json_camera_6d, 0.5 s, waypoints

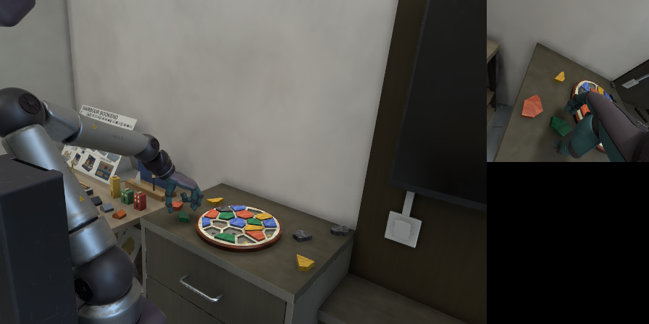R -189 140 1124, -6 94 32, 88 -10 47, 57, tips 15 11 124, 23 83 125, 6 83 125, -10 40 66, -21 39 60. Base. Camera 548, 6 -94 -32
{"arm": {"position": [-0.189, 0.140, 1.124], "rotation": [-0.472, -0.315, 0.823, 0.879, -0.101, 0.466], "gripper": 0.057, "thumb": [0.015, 0.011, 0.124], "index": [0.023, 0.083, 0.125], "middle": [0.006, 0.083, 0.125], "ring": [-0.010, 0.040, 0.066], "little": [-0.021, 0.039, 0.060]}, "base": [0.000, 0.000, 0.000]}

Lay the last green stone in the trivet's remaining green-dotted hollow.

{"arm": {"position": [-0.191, 0.155, 1.129], "rotation": [-0.473, -0.314, 0.823, 0.879, -0.100, 0.467], "gripper": 0.043, "thumb": [0.015, 0.018, 0.124], "index": [0.023, 0.074, 0.125], "middle": [0.006, 0.074, 0.125], "ring": [-0.010, 0.040, 0.066], "little": [-0.021, 0.039, 0.059]}, "base": [0.000, 0.000, 0.000]}
